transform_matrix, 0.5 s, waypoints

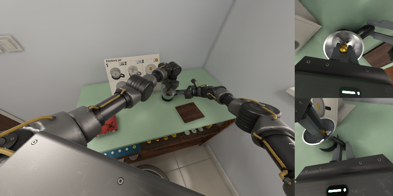R 741 -42 44, 26 81 -52, 95 -30 1, 13. L 697 34 63, 0 0 -100, -35 -94 0, 23. Base. Head 18 49. Camera 125 24 620, 62 20 -75, 31 -95 0
right matrix: 0.150 0.954 0.260 0.741 0.501 -0.300 0.812 -0.042 0.852 0.009 -0.523 0.044; gripper: 0.013
left matrix: 0.937 -0.349 -0.002 0.697 -0.349 -0.937 -0.004 0.034 -0.001 0.004 -1.000 0.063; gripper: 0.023
base: 0.000 0.000 0.000
head: 0.314 0.854

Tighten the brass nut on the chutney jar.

right matrix: 0.156 0.953 0.261 0.741 0.497 -0.304 0.813 -0.041 0.854 0.003 -0.521 0.045; gripper: 0.000
left matrix: 0.685 0.728 -0.001 0.697 0.728 -0.685 0.001 0.033 0.000 -0.002 -1.000 0.063; gripper: 0.038
